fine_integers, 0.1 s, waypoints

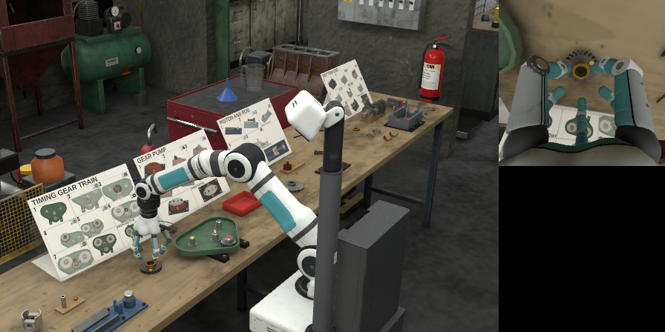R 695 87 76, 6 0 -100, 67 74 4, 63, tips 0 -40 146, 38 -12 147, 23 32 147, -23 32 147, -37 -12 146. Base. Camera -710 1381 1247, 55 -73 -41, -80 -60 0
69502,8746,7613,11200,28791,364,6300,0,-3956,14636,3754,-1221,14666,2288,3166,14662,-2340,3230,14653,-3733,-1241,14631,0,0,0

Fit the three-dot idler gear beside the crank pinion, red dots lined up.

69907,8809,5854,11395,29290,33,6272,0,-3964,14635,3811,-1248,14661,2250,3122,14656,-2346,3236,14647,-3742,-1251,14625,-9,37,0
